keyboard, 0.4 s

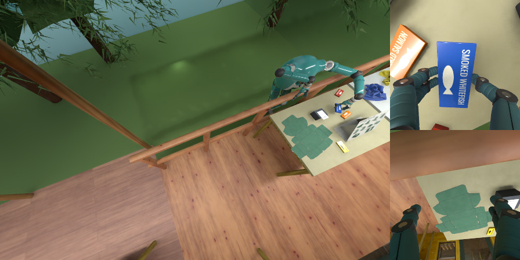R 1123 1327 923, 7 97 -23, 96 -1 27, 126, tips 0 -75 146, 12 74 147, -12 74 147. L 1737 1545 894, -1 100 -1, -94 -1 34, 57, tips 0 37 145, 12 -37 147, -12 -37 146. Base. Camera 1616, -6 92 38, 100 7 0

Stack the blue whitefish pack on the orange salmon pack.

L> d55 r2 s35 e16 x15
